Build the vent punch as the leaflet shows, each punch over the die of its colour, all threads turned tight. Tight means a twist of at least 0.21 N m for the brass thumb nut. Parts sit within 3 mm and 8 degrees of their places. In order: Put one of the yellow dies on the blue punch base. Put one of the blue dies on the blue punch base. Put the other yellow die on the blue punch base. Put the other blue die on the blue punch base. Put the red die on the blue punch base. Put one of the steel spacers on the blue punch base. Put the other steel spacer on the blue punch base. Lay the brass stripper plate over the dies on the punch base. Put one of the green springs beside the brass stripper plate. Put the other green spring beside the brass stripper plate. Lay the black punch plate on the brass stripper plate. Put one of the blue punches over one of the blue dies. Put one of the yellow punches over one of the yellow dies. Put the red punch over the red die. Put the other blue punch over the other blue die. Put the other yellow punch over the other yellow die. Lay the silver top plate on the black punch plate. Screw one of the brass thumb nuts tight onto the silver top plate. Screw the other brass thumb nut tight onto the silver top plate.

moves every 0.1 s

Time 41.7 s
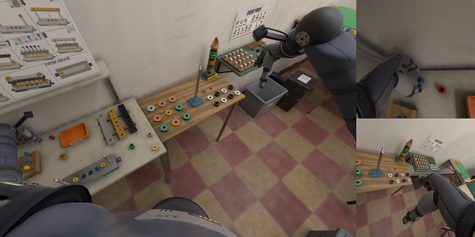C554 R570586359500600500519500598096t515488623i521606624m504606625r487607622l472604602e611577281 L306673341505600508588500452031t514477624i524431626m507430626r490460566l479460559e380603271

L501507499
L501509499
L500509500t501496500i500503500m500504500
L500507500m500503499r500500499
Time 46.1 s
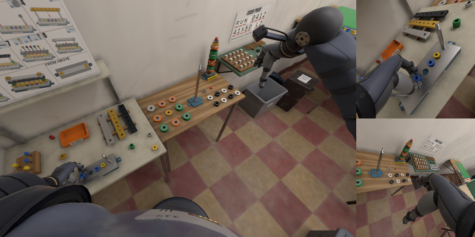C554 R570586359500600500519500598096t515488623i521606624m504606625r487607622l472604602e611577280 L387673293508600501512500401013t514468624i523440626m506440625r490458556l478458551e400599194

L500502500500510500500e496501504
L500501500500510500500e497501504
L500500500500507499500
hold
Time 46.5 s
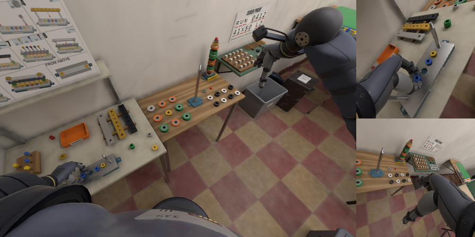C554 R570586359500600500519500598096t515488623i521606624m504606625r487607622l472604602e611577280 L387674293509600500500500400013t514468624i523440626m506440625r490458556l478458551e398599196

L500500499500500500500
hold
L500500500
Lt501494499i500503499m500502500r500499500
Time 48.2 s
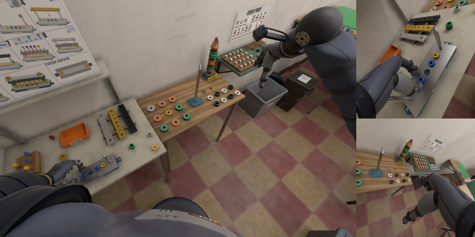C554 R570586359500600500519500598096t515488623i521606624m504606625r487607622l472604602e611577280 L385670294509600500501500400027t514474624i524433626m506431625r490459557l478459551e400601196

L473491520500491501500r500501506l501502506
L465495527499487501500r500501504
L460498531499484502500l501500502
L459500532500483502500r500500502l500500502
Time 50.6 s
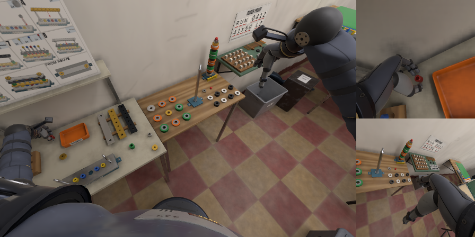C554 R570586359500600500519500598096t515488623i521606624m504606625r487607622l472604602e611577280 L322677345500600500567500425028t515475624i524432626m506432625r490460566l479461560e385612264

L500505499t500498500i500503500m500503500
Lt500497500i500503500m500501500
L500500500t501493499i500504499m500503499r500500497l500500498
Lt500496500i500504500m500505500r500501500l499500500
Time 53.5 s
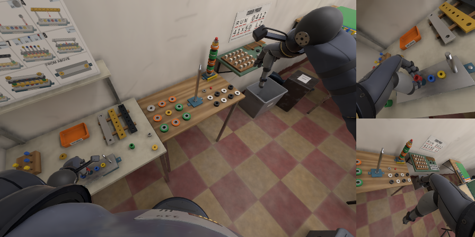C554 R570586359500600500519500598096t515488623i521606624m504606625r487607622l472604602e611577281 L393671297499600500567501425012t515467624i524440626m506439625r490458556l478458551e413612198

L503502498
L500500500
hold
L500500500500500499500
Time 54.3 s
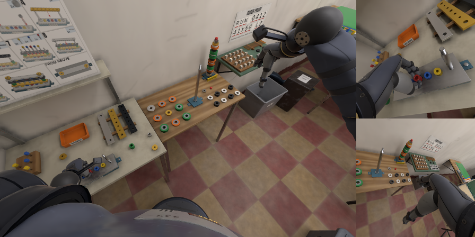C554 R570586359500600500519500598096t515488623i521606624m504606625r487607622l472604602e611577280 L394673296500600500567500426012t515467624i524440626m506439625r490458556l478458551e413612198

L500502500500492500500e499503504
L500502500500491500500e497503505
L500502500500490500500e497503506
L499502500500490500500
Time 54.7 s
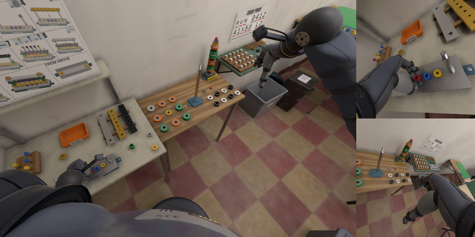C554 R570586359500600500519500598096t515488623i521606624m504606625r487607622l472604602e611577280 L394674297500600500576500436012t515467624i524440626m506439625r490458556l478458551e412613200

L500501500500494500500
hold
hold
hold
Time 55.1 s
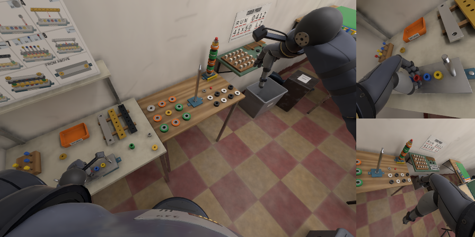C554 R570586359500600500519500598096t515488623i521606624m504606625r487607622l472604602e611577280 L394674297500600501580500440012t515467624i524440625m506439625r490458556l478458551e414615201

Lt500497499i500503499m500501500
Lt500499500i500499500m500501500
Lt500501500i500498500m500498500
Lt500503500i500497500m500497500
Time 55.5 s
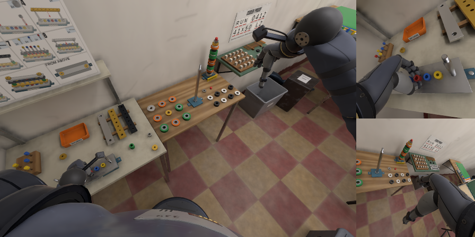C554 R570586359500600500519500598096t515488623i521606624m504606625r487607622l472604602e611577280 L394674297500600501580500440015t515469624i524439625m506438625r490458556l478458551e414615201

Li500497500m500497500
hold
Li500498500
Li500498500
L498496500
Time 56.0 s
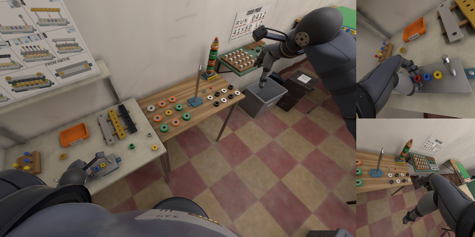C554 R570586359500600500519500598096t515488623i521606624m504606625r487607622l472604602e611577280 L394674297500600500580500440020t515471624i524436625m506436625r490458556l478458551e414615201

L496487501
L486483503t500505500i500493500m500494500r500501502l501502502e484494502
L470486506t500506500i500494500r500502506l500501503e475492506
L457490506500497500500l501502505e473492509
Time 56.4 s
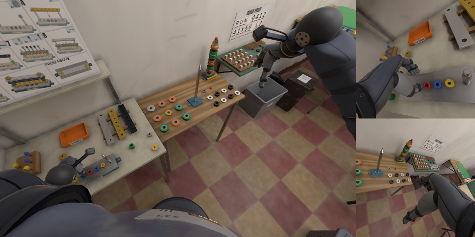C554 R570586359500600500519500598096t515488623i521606624m504606625r487607622l472604602e610577281 L385668299500600501580500440030t515475624i524430625m506431625r490459560l478459553e407612202

L449493505500493500500m500498500l500501504e477494510
L447495500500489500500t500501501r500500502e484497511
L448497495500485501500r500500502l500500502e490501511
L449500489500482501500r500500502e494503510
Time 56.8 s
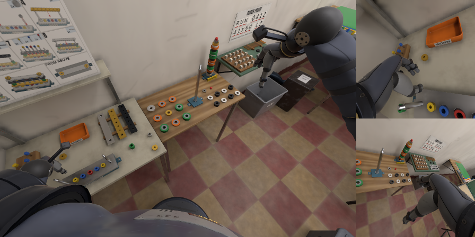C554 R570586359500600500519500598096t515488623i521606624m504606625r487607622l472604602e611577280 L362666298500600500590500456033t515477625i524429625m506429625r490460564l478460557e400611206

L450503485500481500500r500500502l501500502e496504509
L452505480500481500500r500500502e497503508
L453506478500481501500e497503508
L454506476500481501500l500501501
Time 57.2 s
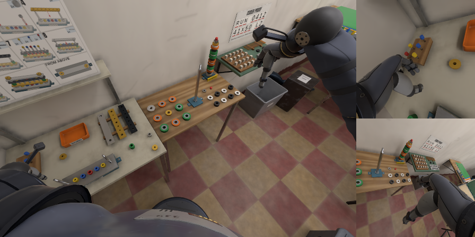C554 R570586359500600500519500598096t515488623i521606624m504606625r487607622l472604602e611577280 L341668289500600501599500483033t515477625i524429625m506429625r490460566l479460559e398612210

L454506475499481500500
L455507475499481500500
L455508475500481501500
L460509478500484501500
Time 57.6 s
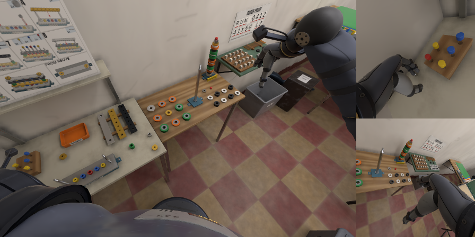C554 R570586359500600500519500598096t515488623i521606624m504606625r487607622l472604602e611577280 L322672279501600501599499511033t515477625i524429625m506429625r490460566l478461560e395613216

L468510482499488501500e489498513
L479508489499492501500
L491504495
hold
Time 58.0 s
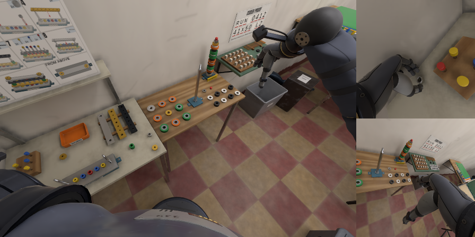C554 R570586359500600500519500598096t515488623i521606624m504606625r487607622l472604602e611577280 L314675275500600500598500521032t515477625i524429625m506431625r490460566l478461560e392613220

hold
Lm500498500
L501501499
L502504499m501497500
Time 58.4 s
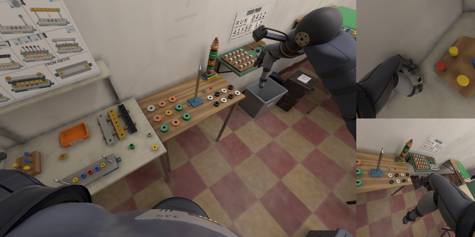C554 R570586359500600500519500598096t515488623i521606624m504606625r487607622l472604602e611577280 L315675275500600500598500520032t515477625i524429625m506430625r490460566l478461560e392613220

L501508498
L500509499m500498501
L500508500t500497499m499500500
L500506500t501492499i500503500m499502500r500500499l501499499
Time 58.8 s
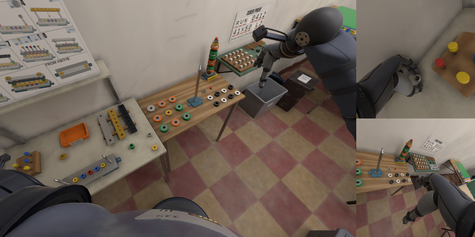C554 R570586359500600500519500598096t515488623i521606624m504606625r487607622l472604602e611577280 L315678274500600500598500520031t515475624i524430625m506429625r490460566l478461560e393614220

Lt501490498i499504499m500504499r500500497l501500497
L500501500m500504499l501500497
Lt500497500i500502500r500500497l501500497
Lt500498500i500502500m500502500r500500497l501500497
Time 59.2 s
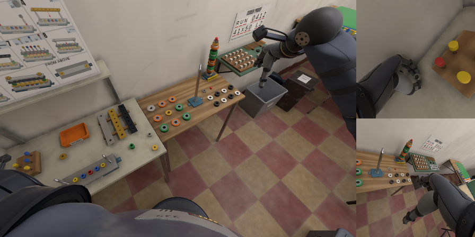C554 R570586359500600500519500598096t515488623i521606624m504606625r487607622l472604602e611577280 L315679274500600500598500520019t516467623i523433625m506433624r490460562l479461556e393614221

L502499500t500497500i500503500m500502500
L509495500t500496499m500502500r500500497l500500498
L519489499t500498500l500499498
L533484500500503500500r500499498
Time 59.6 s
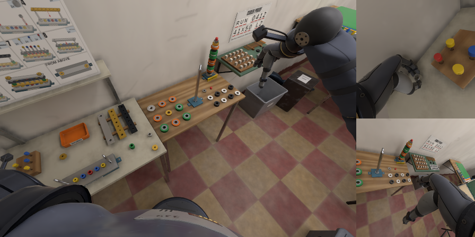C554 R570586359500600500519500598096t515488623i521606624m504606625r487607622l472604602e611577280 L321676274500600500598500520017t515467624i523434625m506434625r490460559l479460553e396615218

L543479502500507500500i500503500m500502500l500499499
L546475504500513500500t500496499r500499499l500499499e516492469
L545472506500517499500t501495498r500499499e511486468
L542469507500519499500r500499499l500499499e507483471
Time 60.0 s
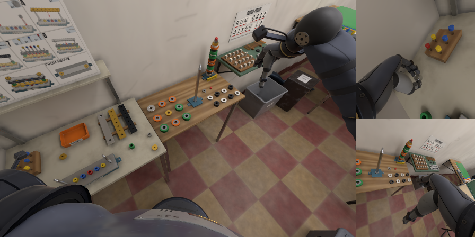C554 R570586359500600500519500598096t515488623i521606624m504606625r487607622l472604602e611577280 L340665276500600500600500500016t515466623i524435625m506435625r490459558l478459552e402612206

L540467510500520499500t501494499i499504499m500503499r500499499e504482475
L540467511500520499500i499505499r500499498e501482478
L542469512500520499500e507490484
L545476512500520499500t501494498m500503499r499499499l500500499e514498489
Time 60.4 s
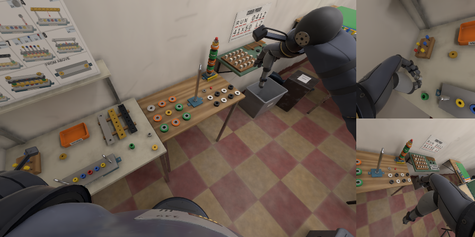C554 R570586359500600500519500598096t515488623i521606624m504606625r487607622l472604602e611577280 L358651281500600500596500471015t515466624i523436625m506436625r490458556l478458551e405606196

L546484512500519500500t501493498
L540494509500515500500m500503499
L530502506500510499500
L516504502500505499500
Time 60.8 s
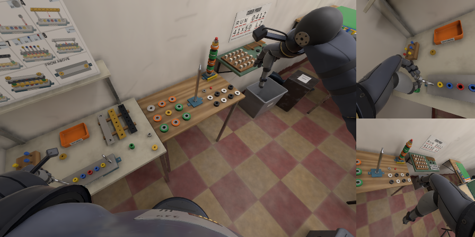C554 R570586359500600500519500598096t515488623i521606624m504606625r487607622l472604602e611577280 L373649284500600500588500453015t515466624i523436626m506436625r489457556l478458551e410605193

hold
hold
hold
L501501499502500501500
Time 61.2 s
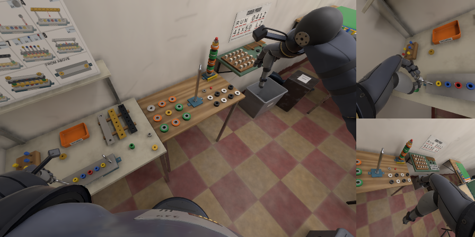C554 R570586359500600500519500598096t515488623i521606624m504606625r487607622l472604602e611577280 L373649284500600500588500453015t515466624i523436626m506436625r489457556l478458551e410605192

L501503498503500502500
L501507498503500502500
L501511499
L501513500
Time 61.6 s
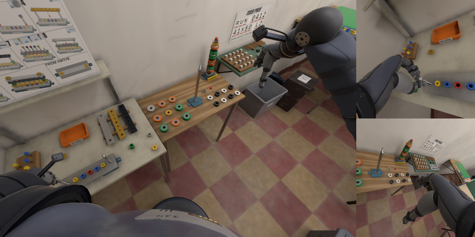C554 R570586359500600500519500598096t515488623i521606624m504606625r487607622l472604602e611577281 L374653284498600504588504453015t515466624i523436626m506436625r489457556l478458551e415606191

L500514500
L499519500
L500523500e505505503
L500527500e505506504
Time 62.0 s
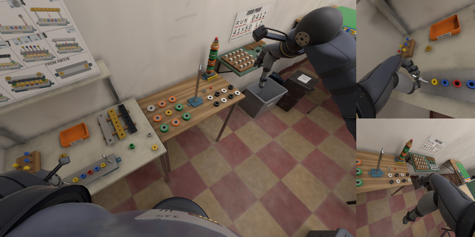C554 R570586359500600500519500598096t515488623i521606624m504606625r487607622l472604602e611577280 L374662284498600503588504453015t515466624i523436626m506436625r489457556l478458551e417608192

L500528500
L500525500
L500520500
L500515500
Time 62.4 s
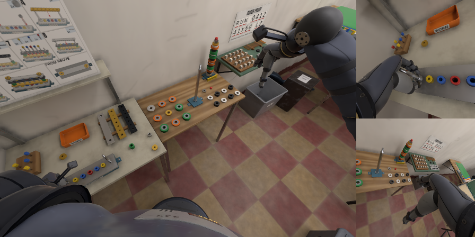C554 R570586359500600500519500598096t515488623i521606624m504606625r487607622l472604602e611577280 L374672284498600503588504453015t515466624i523436626m506436625r489457556l478458551e420611193

L500509499
L500504499
hold
L500501500
hold
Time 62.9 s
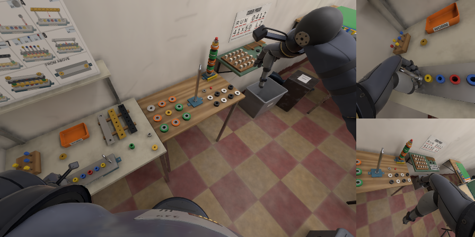C554 R570586359500600500519500598096t515488623i521606624m504606625r487607622l472604602e611577280 L374673284498600504588504453017t515467624i524435626m506436625r489457556l478458551e421612194

Lt501495499m500502500
Lt500498500i500501500m500501500
Lt500501500i500499500m500499500
Lt500502500i500498500m500498500
Lt500502500i500497500m500497500
hold
Lt500503500i500499500m500499500r500500501l500500501
Lt500503500m500501500r500502504l500501504
L501499500t500503500i500501500m500501500r500501503l501503504
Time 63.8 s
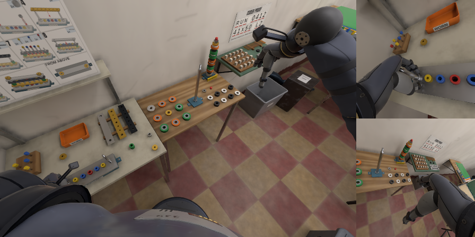C554 R570586359500600500519500598096t515488623i521606624m504606625r487607622l472604602e611577280 L374673284498600503588503453023t515471624i524433626m506433625r490458557l478459552e421612194

L501491500t500502500r500502506l501501504
L500481500t500505500i500497500m500496500l500500503
L500475502t500505500i500496500r500500504l500500503
L500473506r500500502e488496501
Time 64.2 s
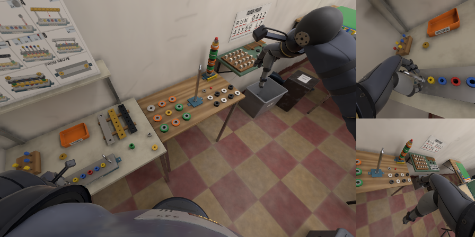C554 R570586359500600500519500598096t515488623i521606624m504606625r487607622l472604602e611577280 L374666284498600504588504453030t515475624i524431626m506431625r490460563l478460557e419610193

L501474515r500500502l501500502e484502509
L503478525m500499500e480508519
L508486537r500500501l501500501e476514531
L513494546e480522542
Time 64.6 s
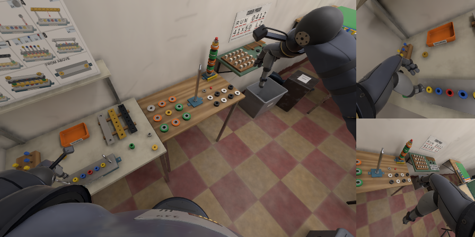C554 R570586359500600500519500598096t515488623i521606624m504606625r487607622l472604602e611577281 L376657294498600504588504453033t515477624i524429626m506429625r490460565l479460559e411613200

L519500548e490526547
L526501545e499525546
L534499538500502500500e504521540
L539497532499504500500e507517534
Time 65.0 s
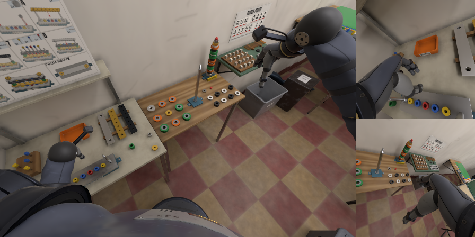C554 R570586359500600500519500598096t515488623i521606624m504606625r487607622l472604602e611577280 L387657313498600503588504452033t515477624i524429626m506429625r490460566l479461559e410624219

L541496527500509500500e504511525
L541496523500515500500
L541498520499518499500
L541499519499519499500
